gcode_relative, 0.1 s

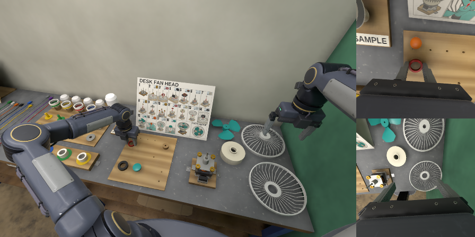R 465 -280 284, 0 0 -100, -1 -100 0, 110. L 492 361 22, 0 -1 -100, -1 -100 1, 37. Base. Camera 52 17 711, 69 14 -71, 19 -98 0

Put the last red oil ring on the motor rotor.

T2 G91 G1 X0.1 Y0.2 Z13.9 A0.0 B0.0 C0.0 S26.6
